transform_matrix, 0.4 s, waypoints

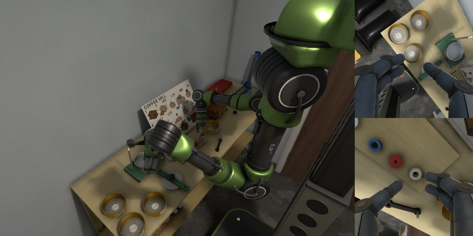R 515 -120 871, 0 0 -100, 71 -71 0, 36, tips 0 -27 146, 12 26 146, -12 26 147. L 401 396 1157, 26 15 -95, 75 -65 10, 30, tips 0 24 146, 12 -23 147, -12 -23 147. Base. Camera -14 707 1765, 51 -59 -62, -76 -65 -1
right matrix: 0.708 0.706 0.001 0.515 0.706 -0.708 -0.002 -0.120 -0.001 0.002 -1.000 0.871; gripper: 0.036; thumb: 0.000 -0.027 0.146; index: 0.012 0.026 0.146; middle: -0.012 0.026 0.147
left matrix: 0.606 0.752 0.259 0.401 0.745 -0.651 0.146 0.396 0.278 0.104 -0.955 1.157; gripper: 0.030; thumb: 0.000 0.024 0.146; index: 0.012 -0.023 0.147; middle: -0.012 -0.023 0.147
base: 0.000 0.000 0.000

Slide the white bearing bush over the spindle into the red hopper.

right matrix: 0.346 0.938 0.003 0.516 0.938 -0.346 0.004 -0.122 0.005 0.001 -1.000 0.842; middle: -0.012 0.025 0.147
left thumb: 0.000 0.025 0.146; index: 0.012 -0.023 0.146
